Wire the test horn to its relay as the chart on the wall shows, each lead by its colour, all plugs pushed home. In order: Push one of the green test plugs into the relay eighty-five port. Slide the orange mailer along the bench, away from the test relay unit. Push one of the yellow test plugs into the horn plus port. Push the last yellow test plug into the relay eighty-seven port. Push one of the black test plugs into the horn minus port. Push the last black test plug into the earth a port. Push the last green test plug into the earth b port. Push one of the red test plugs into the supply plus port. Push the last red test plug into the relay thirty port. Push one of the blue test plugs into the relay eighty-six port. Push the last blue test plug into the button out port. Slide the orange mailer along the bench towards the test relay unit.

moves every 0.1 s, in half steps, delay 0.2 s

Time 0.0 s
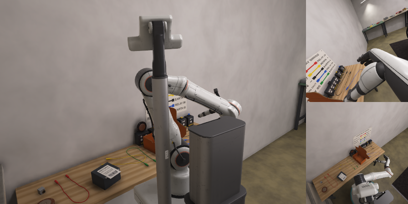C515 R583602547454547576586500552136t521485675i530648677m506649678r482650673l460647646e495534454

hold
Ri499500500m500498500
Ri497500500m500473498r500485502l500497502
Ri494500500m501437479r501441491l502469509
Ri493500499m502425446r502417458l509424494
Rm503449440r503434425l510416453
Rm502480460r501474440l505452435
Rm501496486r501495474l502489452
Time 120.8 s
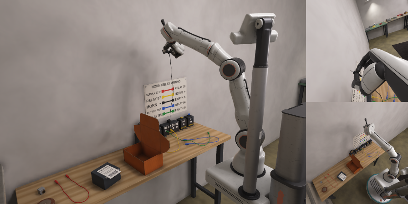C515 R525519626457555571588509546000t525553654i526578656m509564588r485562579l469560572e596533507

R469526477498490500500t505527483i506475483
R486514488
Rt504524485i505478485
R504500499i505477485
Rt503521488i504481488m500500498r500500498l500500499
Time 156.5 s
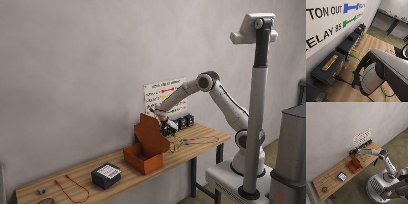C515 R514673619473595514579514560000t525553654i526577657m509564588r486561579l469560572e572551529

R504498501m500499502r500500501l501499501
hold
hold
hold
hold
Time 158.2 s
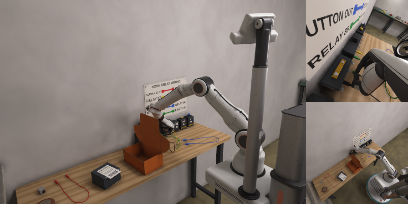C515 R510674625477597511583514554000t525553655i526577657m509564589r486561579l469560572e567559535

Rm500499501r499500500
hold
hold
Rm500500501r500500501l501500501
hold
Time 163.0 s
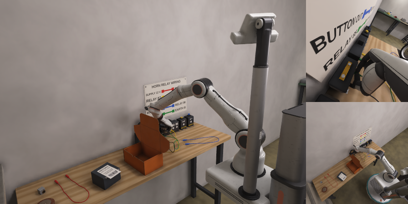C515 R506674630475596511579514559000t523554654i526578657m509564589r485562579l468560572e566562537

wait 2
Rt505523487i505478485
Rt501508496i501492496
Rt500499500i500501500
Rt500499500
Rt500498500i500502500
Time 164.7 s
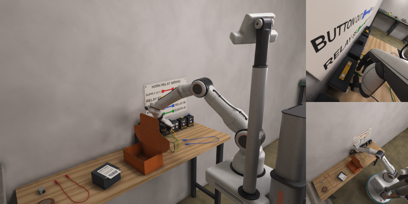C515 R506673630475596510579514560009t524545655i525588657m509561604r486559591l470556580e566561537

R509480493m500500501r500499502l501500502
R510474489l501500502
R509456483l501500502
R502440472500498502500
R481426456499496504500
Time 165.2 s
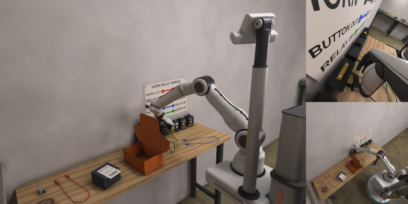C515 R508669628475596511579514560009t524545655i525588657m509561605r486557594l470556583e568558535

R456418446501494506500
R440418448501492506500
R430418454503488507500
R427420462503488507500
R424418468505486509500
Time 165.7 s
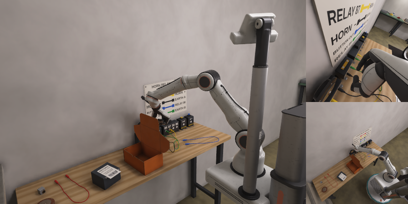C515 R497648616470595511575517564009t524545655i525588657m509561605r486557594l470556584e572549525

R421416473505486509500
R423416474505486509500
R425416474505484509500
R427416472505484509500
R428416466505484509500
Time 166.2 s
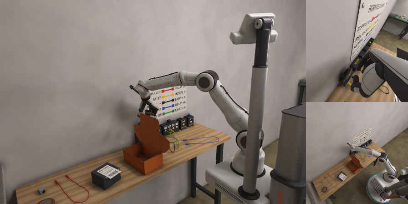C515 R475625608463592511565518574009t524545655i525588657m509561605r486557594l470556584e569549519

R430418458507484509500
R432428445507488509500
R434442431505492509500
R439466413505496507500
R447490400505500507500
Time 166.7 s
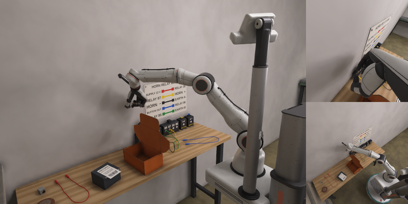C515 R455603595455589510553517583009t524545655i525588657m509561605r486557594l470556584e564551515

R454514393505502507500
R462530395505504505500
R466542395505504505500
R470548398505504507500
R478546409505502507500
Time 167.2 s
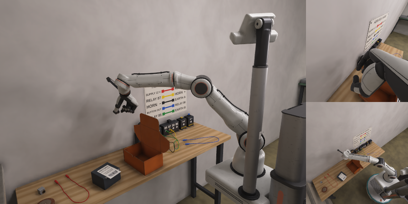C515 R441605568451586515554516583009t524545655i525588657m509561605r486557594l470556584e558552505

R487540427503500505500
R493530444501498504500
R496520461
R499508480
R501502494500500500500
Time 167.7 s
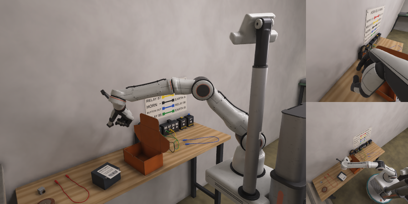C515 R435617548447583520554515583009t524545655i525588657m509561605r486557594l470556584e557552496

hold
hold
hold
B500505500
B499513500
B498523500
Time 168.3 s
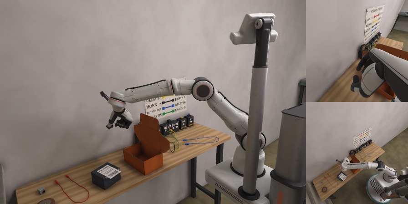C515 R434618546447583520554515583009t524545655i525588657m509561605r486557594l470556584e556553495

B498532501
B497540501
B496547501
B496553501
B496559501
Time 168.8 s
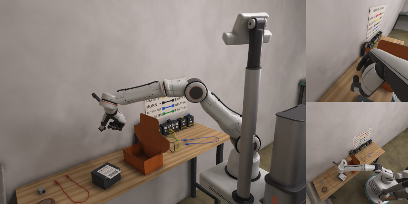C515 R423618538447583519554515583009t524545655i525588657m509561605r486557594l470556584e545553487

B496563501
B495566501
B495567502
B495567502
B495567501
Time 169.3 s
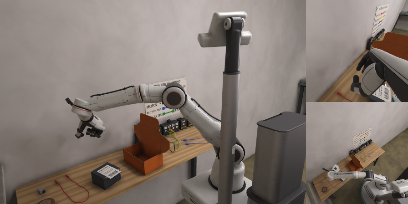C515 R395618518447583519554515583009t524545655i525588657m509561605r486557594l470556584e518553467

B495564501
B495561501
B496555501
B497548501
B497542501
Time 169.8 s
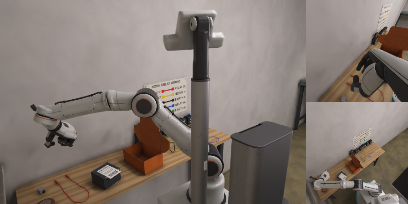C515 R366618496447583519553515583009t524545655i525588657m509561605r486557594l470556584e488553446

B497535501
B498526501
B499517501
B499508500
hold
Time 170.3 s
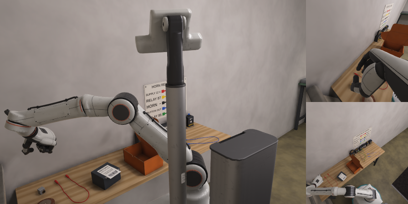C515 R348618482447583519553515583009t524545655i525588657m509561605r486557594l470556584e471553433

hold
hold
hold
R503514507
R505530515502502498500
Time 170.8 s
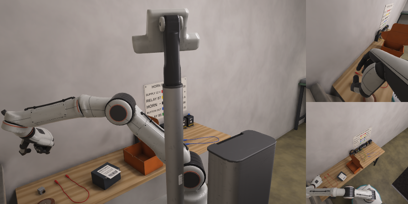C515 R347617481447583519553515584009t524545655i525588657m509561605r486557594l470556584e469553432

R508552526503502496500
R511566530503502496500
R513582539501502492500
R517594542500502488500
R521602544498502486500
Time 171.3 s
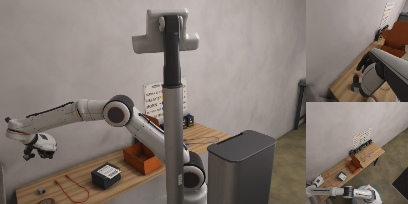C515 R347629487449584521554512583009t524545655i525588657m509561605r486557594l470556584e467555434

R523600543499500482500
R525598541498498477500
R524596537494496477500
R519588530495496481500
R512576522497498485500
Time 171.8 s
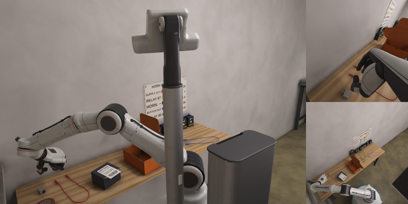C515 R353657498464591520556504583009t524545655i525588657m509561605r486557594l470556584e458566439

R506558513498498489500
R500540510
R499518504
hold
hold
